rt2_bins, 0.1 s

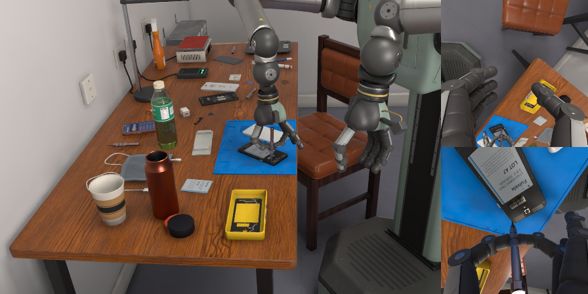R 458 -94 58, 1 11 -99, -99 13 0, 5, tips 0 -13 129, 23 81 144, 0 10 131, -23 81 144. L 472 291 216, 18 0 -98, 98 -2 18, 52, tips 0 36 145, 23 -34 146, 0 -34 146, -23 -34 146. Base. Camera 1056 971 770, -33 -80 -49, -90 42 -8

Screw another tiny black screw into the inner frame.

0 128 129 128 128 128 87 255 128 128 128 128 128 128 128 128 128 128 128 128 128 128 128 128 128 128 149 128 128 128 128 128 128 128 128 128 128 128 128 128 128 128
